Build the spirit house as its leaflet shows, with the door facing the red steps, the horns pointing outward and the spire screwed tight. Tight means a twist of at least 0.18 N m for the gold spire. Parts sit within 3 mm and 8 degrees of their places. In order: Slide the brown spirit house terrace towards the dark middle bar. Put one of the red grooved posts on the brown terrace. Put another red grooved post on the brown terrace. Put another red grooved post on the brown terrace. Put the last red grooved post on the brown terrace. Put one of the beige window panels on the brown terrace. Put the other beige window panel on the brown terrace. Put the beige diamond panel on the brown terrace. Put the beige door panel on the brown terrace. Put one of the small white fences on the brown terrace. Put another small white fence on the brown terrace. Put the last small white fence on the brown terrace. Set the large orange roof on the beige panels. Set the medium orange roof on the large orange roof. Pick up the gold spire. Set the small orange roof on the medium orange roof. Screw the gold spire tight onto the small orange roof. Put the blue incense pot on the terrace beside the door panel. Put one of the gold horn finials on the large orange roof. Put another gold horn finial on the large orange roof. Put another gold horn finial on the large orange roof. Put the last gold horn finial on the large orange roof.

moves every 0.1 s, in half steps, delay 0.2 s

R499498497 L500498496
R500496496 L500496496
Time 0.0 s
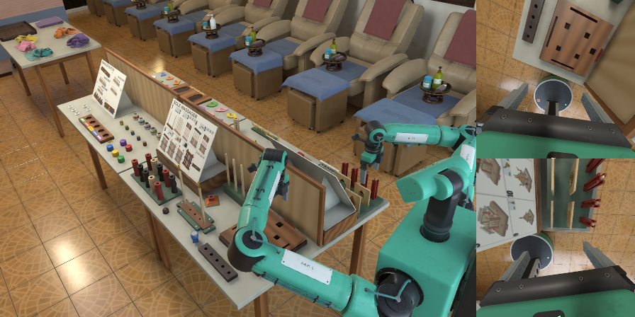C534 R621780608500600500565500576110e713739605 L517759542500600500566500575110e492716452

R502490496e497490501 L501492498e501494503
R501482498e497482501 L501484498e500486504
R499474497e496474503 L502474496e501478503
R500468496e496468503 L500468496e499472502
R500460496e496460503 L500462496e499464502
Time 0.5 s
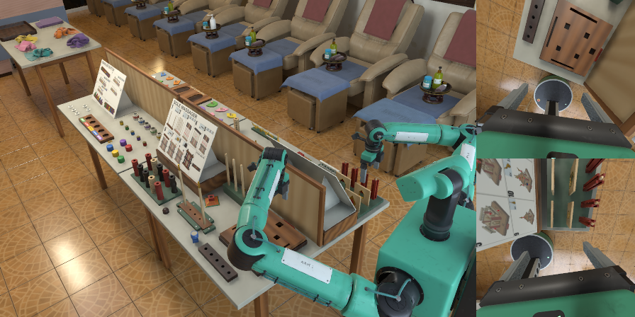C534 R621778608500600499565500576110e713736605 L517757542500600500566500575110e492713452

R501454498e496454503 L500454496e501458503
R501448498e496454503 L500450496e503458504
R500448496e495456502 L501448498e503460504
R500454496e495460502 L501454498e502462505
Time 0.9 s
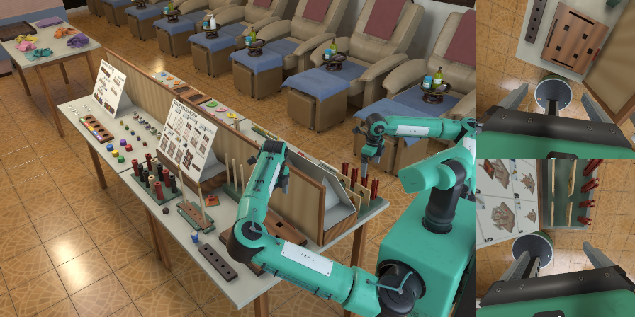C534 R621768608500600499565500576110e713727605 L517747541500600500566500575110e492704452

R501458498e496460503 L499458497e501462503
R501460498e496460503 L499462497e499464502
R499460497e496458503 L500460496e499462502
R500458496e496456503 L500458496e499460502
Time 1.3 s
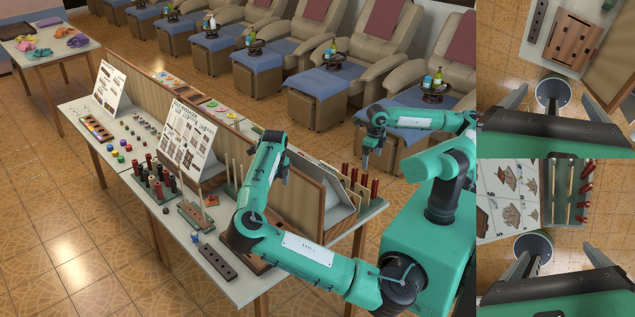C534 R621760608500600499565500576110e713719605 L517738542500600500566500575110e492696452

R500454496e496454503 L500454496e501458503
R500456496e496456503 L502458496e500460504
R499454497e496456503 L501456498e500460504
R501452498e496454503 L499454497e500458504
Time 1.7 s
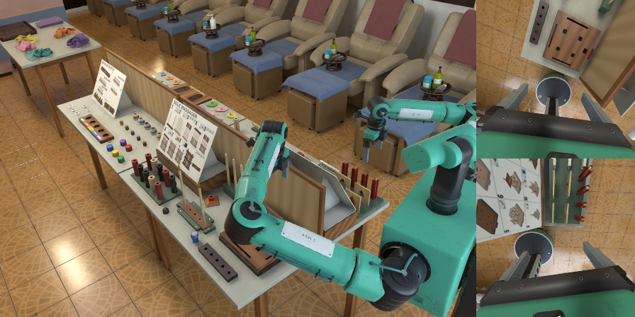C534 R621751608500600499565500576110e713710605 L517730542500600500566500575110e492687452

R501452498e497452501 L500452496e501456503
R500454496e497454501 L500454496e501458503
R500456496e496456503 L500458496e501460503
R500456496e496456503 L500456496e500460504
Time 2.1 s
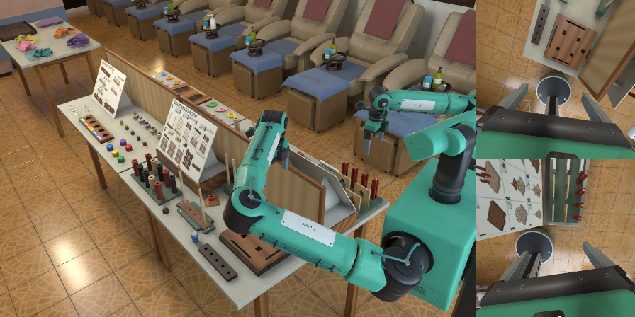C534 R621740608500600499565500576110e713700605 L517719542500600500566500575110e492677452

R499456497e496456503 L502456496e500460504
R500454496e496454503 L501454498e500458504
R502452496e496454503 L500454496e501458503
R502454496e497454501 L500454496e501458503
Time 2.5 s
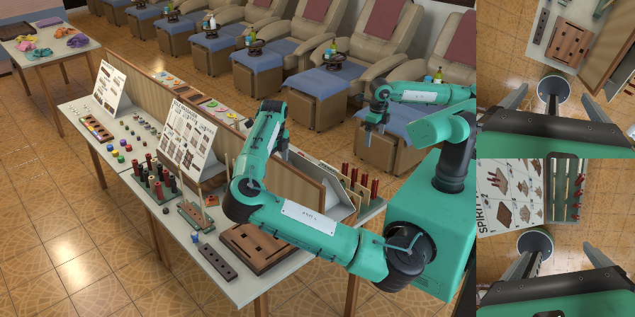C534 R621732608500600499565500576110e713691605 L517711542500600500566500575110e492668452

R500458496e496458503 L500460496e501462503
R500460496e496460503 L499462497e500464504
R499458497e496458503 L500458496e500462504
R499456497e496456503 L502456496e501460503
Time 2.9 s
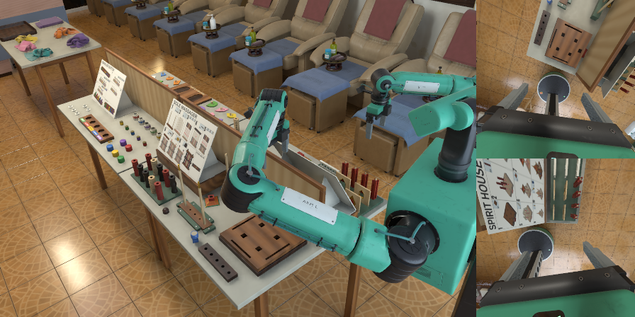C534 R621723607500600499565500576110e713683605 L517702542500600500566500575110e492659452

R500456496e496456503 L502456496e501460503
R502454496e496456503 L500456496e500460504
R502454496e496454503 L500454496e500458504
R500454496e496452503 L500454496e501458503
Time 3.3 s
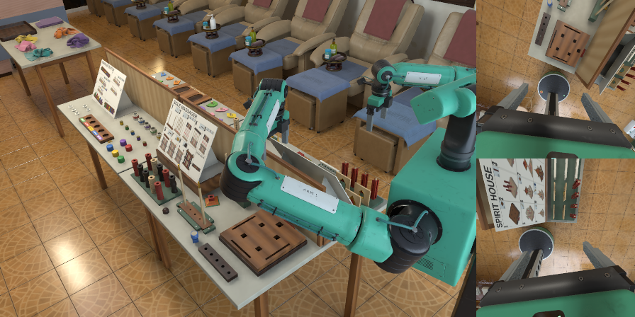C534 R621714608500600499565500576110e713674605 L517693542500600500566500575110e492650452

R500456496e495456502 L500458496e501460503
R499458497e495458502 L500460496e500462504
R499458497e496456503 L500458496e500462504
R500458496e496456503 L500460496e500462504
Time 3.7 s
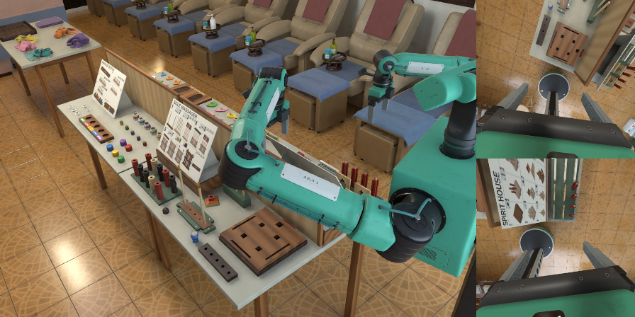C534 R621705608500600499565500576110e713665605 L517684542500600500566500575110e492641452

R500464496e497458501 L500464496e498464504
R502472496e497464501 L502472496e498470504
R502480496e496476503 L502480496e500480504
R500488496e496488503 L500490496e501492503
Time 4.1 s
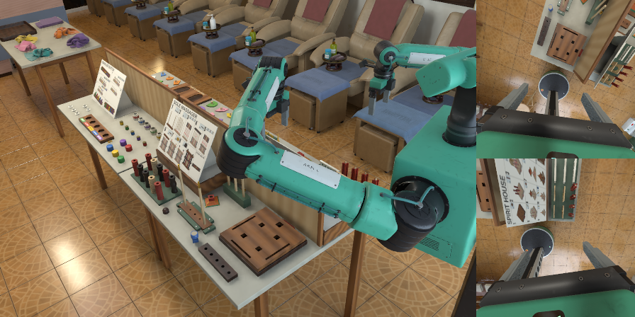C534 R621698608500600499565500576110e713656605 L517676542500600500566500575110e492633452

R500494496
hold
hold
hold
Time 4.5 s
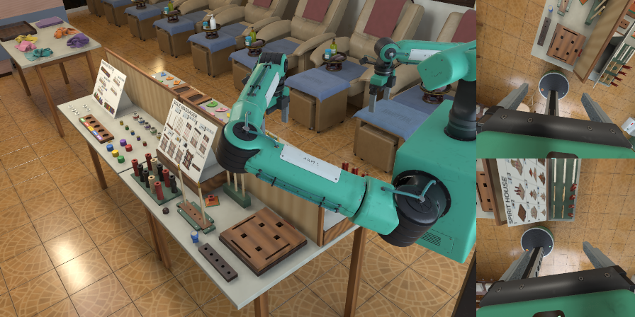C534 R621696608500600499565500576110e713655605 L517675542500600500566500575110e492632452

B502501499
B509503498
B519506495
B529509492
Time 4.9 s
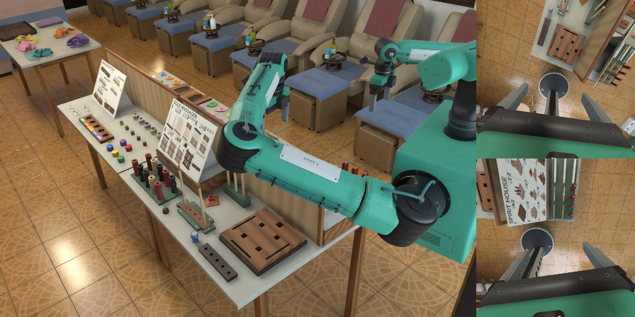C534 R620696608500600500566500575110e712655605 L516674543499600500566500575110e490632453

B538511489
B545513487
B549515486
B550516486
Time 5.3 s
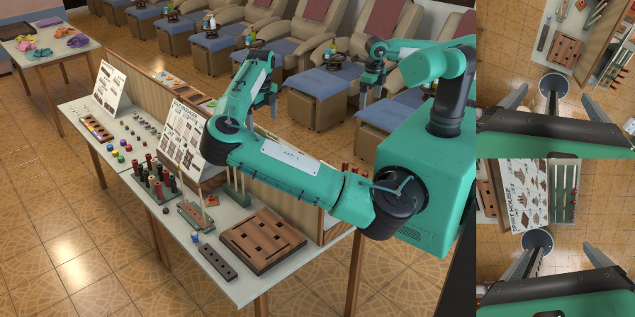C534 R609696615500600499568500573110e701655610 L503675553500600500569500573110e476632464

B550515486
B547514486
B541512488
B533510490
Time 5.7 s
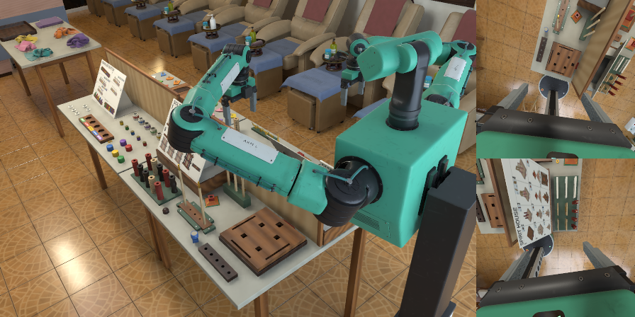C534 R596696626500600499571500570110e688655616 L487675567500600500572500570110e456632480

B524507493
B514505496
hold
hold
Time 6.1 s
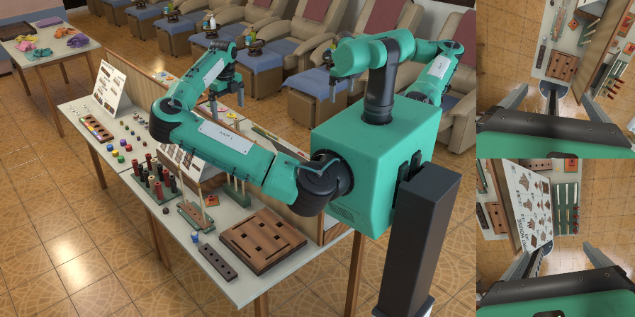C534 R589696632500600499573500569110e682655619 L479675576500600500573500568110e446632488

hold
hold
hold
hold
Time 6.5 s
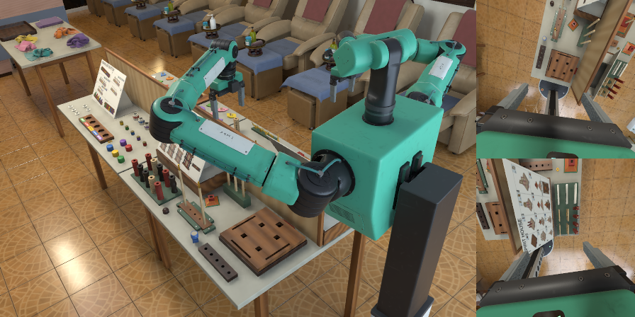C534 R590696630500600500573500569110e681655619 L481674575499600500573500568110e446632488

hold
hold
hold
hold
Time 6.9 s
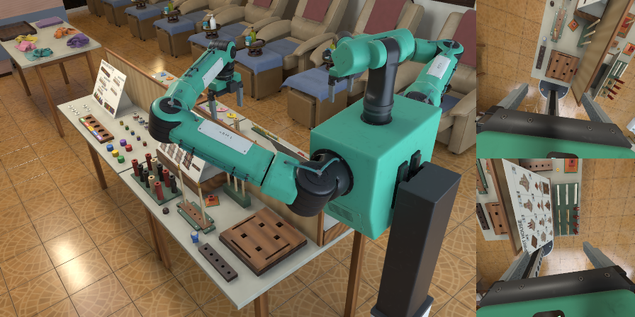C534 R589696631500600499573500569110e681655619 L479675575500600500573500568110e446632488

R492512494500506500500 L507522499500508500460
R481528492500512500500 L512548503500518500460
R472544489500520500500 L520576504500526500460
R467554484502526501500 L528592505500532500460
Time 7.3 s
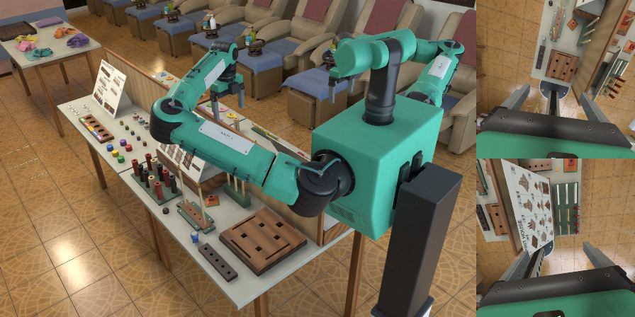C534 R587700630500600499577500564110e680655620 L482681576500600500579500562070e445635490

R465560481502528501500 L533602505500536500460e498550527
R468558483500528500500 L535602504501538498460e499550528
R476542486500522500500 L535602504501538498478e501552529
R483526489502514501500 L534602506502538501500e504556532
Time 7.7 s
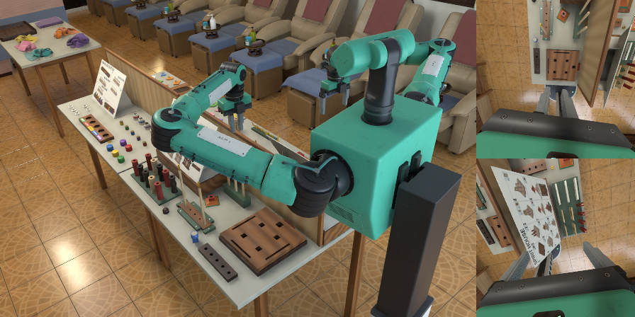C534 R581711628500600500587500549110e674654623 L487701578500600499591500542002e444645495

R492512493 L533604505502538501500e505560530
L533602505500538500500e509558532
L533602505500536500500e512556533
L533602505500536500500e516558535
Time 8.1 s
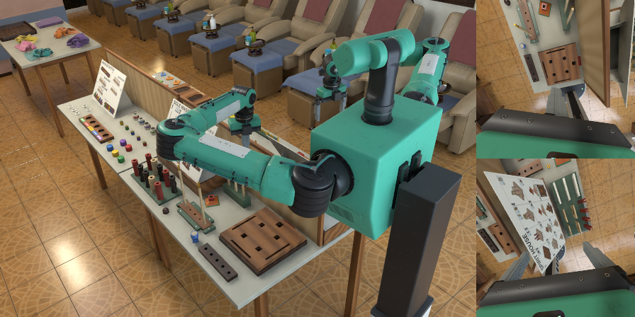C534 R579715627500600500590500544110e672654625 L495723580500600500599500515000e446656501

L533602505503538499500e517560533
L533604505503538499500e518560529
L533602505500536500500e522558531
L533602505500536500500e528564533
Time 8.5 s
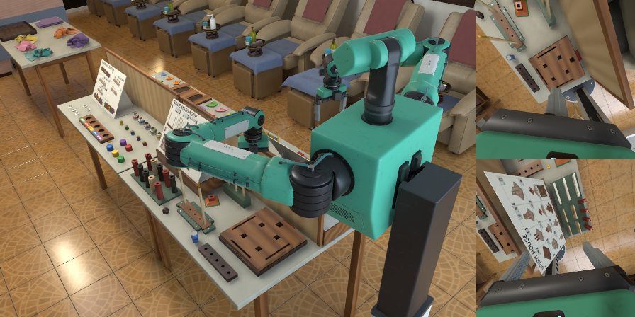C534 R579715627500600500590500544110e672654625 L502746582500600500599500487000e449668507

L534602507502538501500e530560532
L534604506502538501500e533560531
L533602505500538500500e534562527
L533602505501536498500e537560526
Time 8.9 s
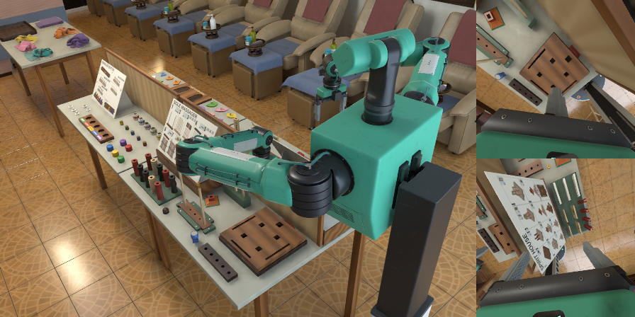C534 R579715627500600500590500544110e672654625 L509768584499600500592500460000e455681514

L532602507503536499500
L532602507502538501500
L533602505500538500500
L531600504500536500500
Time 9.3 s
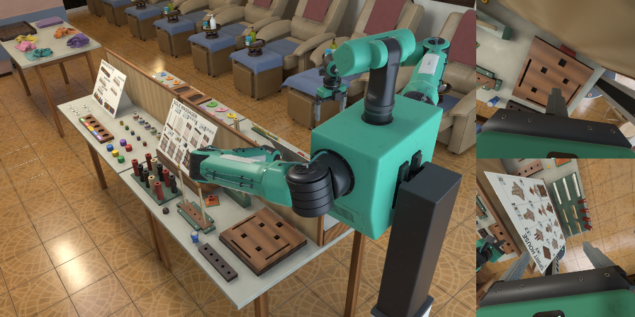C534 R579715627500600500590500544110e672654625 L517793586500600500575500434000e464695520

L526598504502530501500e553558518
L518592503502522501500e550554514
L511572500502512501500e541546506
L505550498e528534501
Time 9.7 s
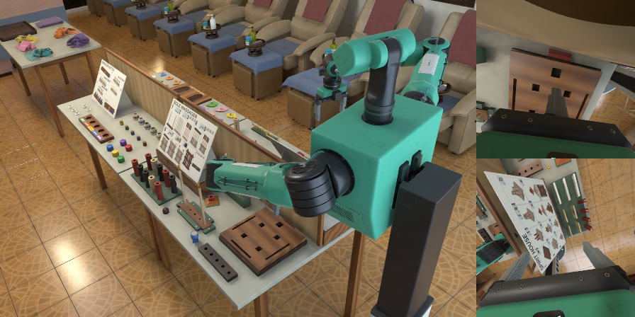C534 R579715627500600500590500544110e672654625 L521812588500600499561500421000e475707523

L501524498
L500508496
hold
hold
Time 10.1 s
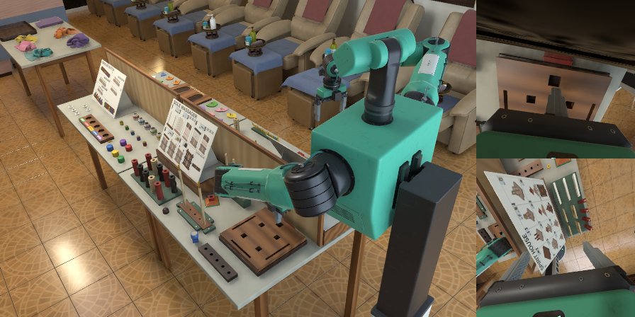C534 R579715627500600500590500544110e672654625 L522819588500600500560500420000e478712523

hold
hold
R500498496
R499496493 L498496495
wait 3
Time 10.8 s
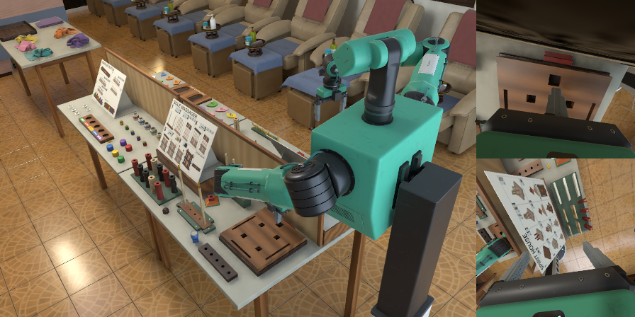C534 R579715626500600500590500544110e672654625 L522819587500600500560500420000e478712523

hold
L507512505
L510526513501502498500
L513532512
L510532508
